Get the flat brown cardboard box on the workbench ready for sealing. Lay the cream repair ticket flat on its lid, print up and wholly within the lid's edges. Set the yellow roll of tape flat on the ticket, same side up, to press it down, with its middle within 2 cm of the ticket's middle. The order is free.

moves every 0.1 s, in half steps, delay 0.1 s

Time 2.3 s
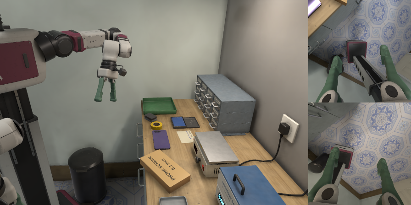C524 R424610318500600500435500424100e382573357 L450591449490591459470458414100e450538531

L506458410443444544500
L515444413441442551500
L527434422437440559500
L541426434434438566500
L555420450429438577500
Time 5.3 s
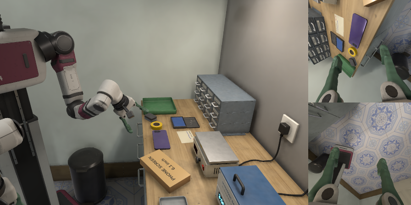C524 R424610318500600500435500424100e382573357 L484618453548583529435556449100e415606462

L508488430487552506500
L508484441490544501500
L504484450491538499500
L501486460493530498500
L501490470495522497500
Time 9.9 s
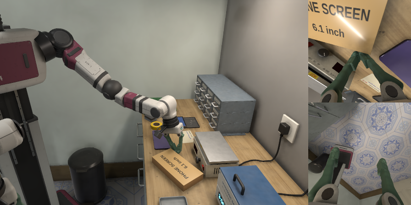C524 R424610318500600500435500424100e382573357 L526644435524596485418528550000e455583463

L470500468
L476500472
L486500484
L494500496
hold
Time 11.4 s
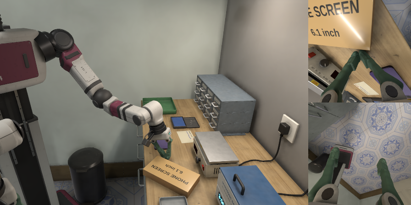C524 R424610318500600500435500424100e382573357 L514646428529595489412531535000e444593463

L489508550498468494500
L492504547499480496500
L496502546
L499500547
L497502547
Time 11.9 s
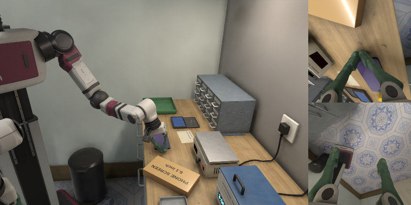C524 R424610318500600500435500424100e382573357 L512647442535593495408536513000e438598473

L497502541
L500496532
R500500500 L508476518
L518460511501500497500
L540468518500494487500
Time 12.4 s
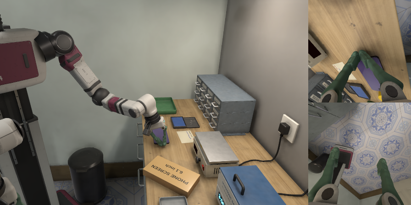C524 R424610318500600500435500424100e382573357 L513645452535593495408536514000e439598482

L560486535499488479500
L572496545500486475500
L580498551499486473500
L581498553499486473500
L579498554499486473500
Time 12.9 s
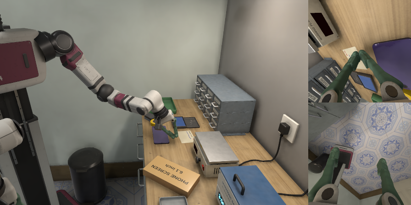C524 R424610318500600500435500424100e382573357 L529640461552585499415552505000e444594485

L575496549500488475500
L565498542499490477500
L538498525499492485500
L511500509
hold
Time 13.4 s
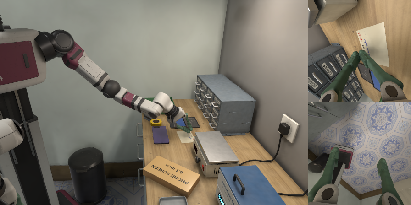C524 R424610318500600500435500424100e381573357 L547640473567574504426567495000e451589483

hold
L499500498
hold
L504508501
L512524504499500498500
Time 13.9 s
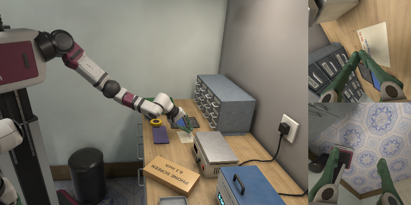C524 R424610318500600500435500424100e381573357 L547640473568573505427568495000e451589482

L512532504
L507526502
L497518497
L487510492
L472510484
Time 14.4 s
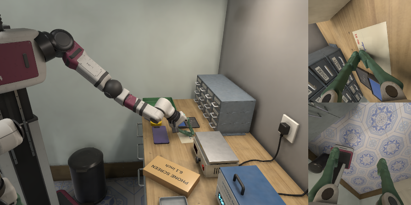C524 R424610318500600500435500424100e382573357 L549646473569572504428569495000e454586476

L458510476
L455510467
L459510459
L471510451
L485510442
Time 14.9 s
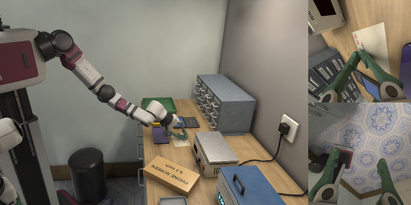C524 R424610318500600500435500424100e382573357 L539646465569572505428569495000e445594480

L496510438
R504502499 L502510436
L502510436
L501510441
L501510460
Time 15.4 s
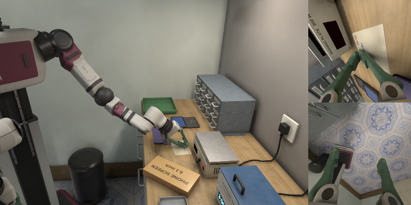C524 R424610318500600500435500424100e382573357 L539646449569572505428569495000e446593468

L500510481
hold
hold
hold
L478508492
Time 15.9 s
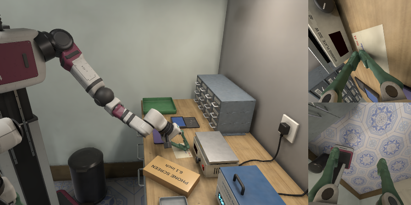C524 R424609318500600500435500424100e382573357 L539646445569572504428569495000e447591463

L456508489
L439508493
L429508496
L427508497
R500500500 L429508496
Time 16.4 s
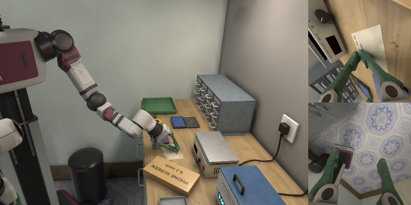C524 R424610318500600500435500424100e382573357 L525646442569572504428569495000e436599468

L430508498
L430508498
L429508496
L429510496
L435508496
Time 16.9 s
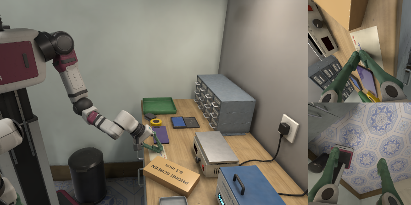C524 R424610318500600500435500424100e382573357 L507646441569572504428569495000e419606470

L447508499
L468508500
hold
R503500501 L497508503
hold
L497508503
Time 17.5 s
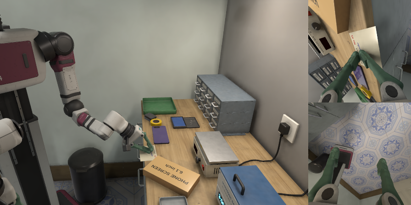C524 R424610318500600500435500424100e381573357 L498646440569572504428569495000e409608469

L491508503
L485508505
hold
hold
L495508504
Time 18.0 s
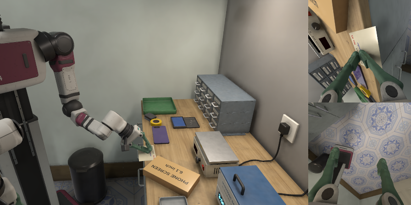C524 R424610318500600500435500424100e382573357 L497646441569572504428569495000e407608469

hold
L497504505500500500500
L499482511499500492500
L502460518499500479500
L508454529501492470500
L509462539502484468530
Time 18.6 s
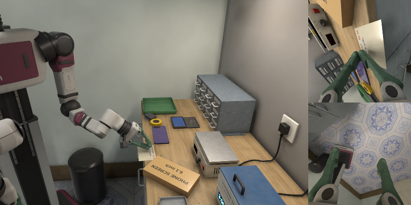C524 R424610318500600500435500424100e382573357 L497641443576564504436576495000e404608471

L508466537503486465500
L504466532503490463500
L499468522500498462500
L492472507500506462500
L480482492499514465500
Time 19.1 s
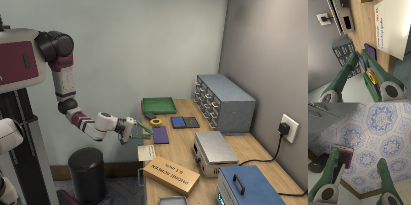C524 R424610318500600500435500424100e382573357 L498631451593535511465593491013e398609477

L470496479499522471500
L458516468499528479500
L449534462500534487500
L446550463499536498500
L448558471499532504500
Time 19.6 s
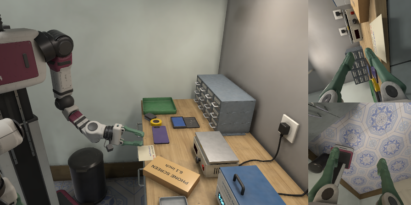C524 R424610318500600500435500424100e382573357 L487635443598516488483599496030e391608487

L467556484499522498500
L487548492499514490500
L498528494499508492500
L501508497
hold
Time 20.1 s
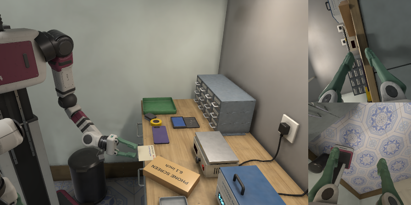C524 R424610318500600500435500424100e382573357 L481647440596512473487599498030e393607491

hold
hold
L516500497
L534498493
L535498492500502500500
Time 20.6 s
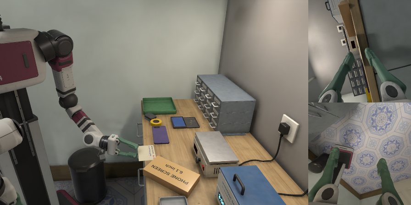C524 R424610318500600500435500424100e382573357 L483647439596513473486599498030e395607491

L527500493
L516498497
hold
hold
L499500498500500500470
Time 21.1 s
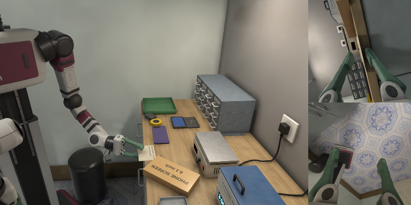C524 R424610318500600500435500424100e382573357 L488646438595513472486599498030e400608490

hold
L500500500
hold
hold
hold
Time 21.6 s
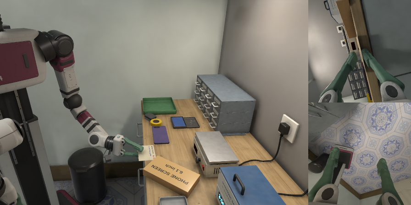C524 R424610318500600500435500424100e382573357 L488646438595513472486599498008e400608490

hold
hold
hold
hold
hold
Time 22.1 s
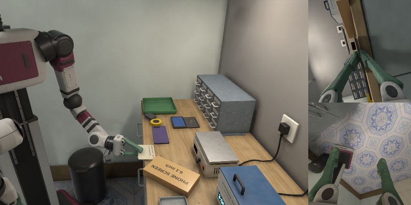C524 R424610318500600500435500424100e382573357 L488646438595513472486599498000e400608490

hold
L516474503499498503500
L536446507497496505500
L558438510496492506500
L572442508494490508500
L564456496494486513500
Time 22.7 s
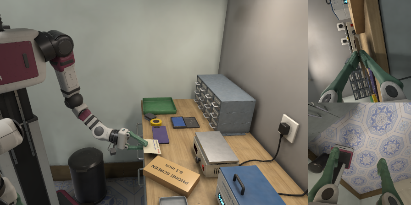C524 R424610318500600500435500424100e382573357 L496637439596515475483598496000e402608491

L544470479491480516500
L525482468487476519500
L517490463487474523500
L513492458487474525500
L513492456487474525500
